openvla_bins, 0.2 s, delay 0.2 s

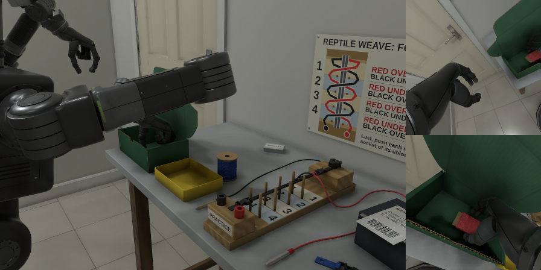R -147 42 1062, -6 90 44, 82 -20 53, 55, tips 16 12 125, 24 82 126, 7 81 125, -10 41 65, -22 39 59. L -389 -219 1135, 1 94 34, -79 22 -57, 28, tips 15 -26 124, 23 -69 125, 7 -69 126, -10 -40 66, -22 -39 60. Base. Camera 440, -1 -94 -34

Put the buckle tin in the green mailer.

122 100 110 128 128 128 164 127 125 128 128 131 128 128 132 128 128 128 128 128 128 128 128 128 128 128 128 128 75 128 128 128 128 128 128 128 128 128 128 128 128 128 128 128 128 128 128
